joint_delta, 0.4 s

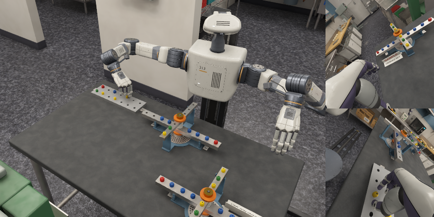R joints 112 107 -98 118 122 -82 -55, 330 -407 38, 1 2 -100, 37 93 2, 16, tips 15 25 125, 15 68 126, 6 43 74, -10 40 66, -21 39 60. L joints 96 64 -58 95 78 -95 27, 557 383 212, 0 0 -100, -100 0 0, 96, tips 15 12 123, 21 -106 124, 4 -106 125, -13 -107 122, -28 -104 102. Torso joints 543. Base. Camera 1465 308 971, -73 -32 -61, -41 91 2

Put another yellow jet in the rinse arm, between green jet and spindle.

R490501490505491515501490t500507500i500492500m500500500l501500500 L500499500500499500500500 B500500500
